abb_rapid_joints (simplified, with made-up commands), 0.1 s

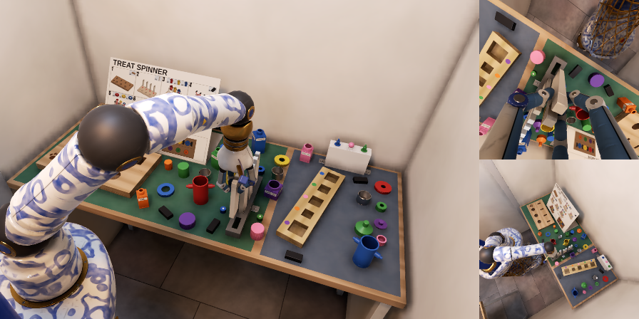R joints -68 -39 -117 98 -38 66 -104, 238 -433 167, 2 -1 -100, 42 91 0, 7, tips 0 -16 147, 5 7 144, -6 7 144. Torso joints 530. Base. Camera -414 -340 838, 74 -12 -66, -12 -99 5
MoveAbsJ [-68.2,-39.2,-117.2,98.2,-37.5,65.6,-103.9], v10, fine, tool0;
g_MoveTo 7.4;
Set_thumb [0.0,-16.3,146.6];
Set_index [5.3,7.3,143.6];
Set_middle [-6.3,7.4,143.6];
Set_torso [530.3];
Set_base [0.0,0.0,0.0];

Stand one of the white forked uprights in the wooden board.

MoveAbsJ [-68.7,-34.0,-113.4,98.8,-32.9,68.8,-101.8], v300, fine, tool0;
g_MoveTo 14.5;
Set_thumb [0.0,11.8,128.6];
Set_index [-9.7,-14.6,127.6];
Set_middle [9.7,-13.6,127.6];
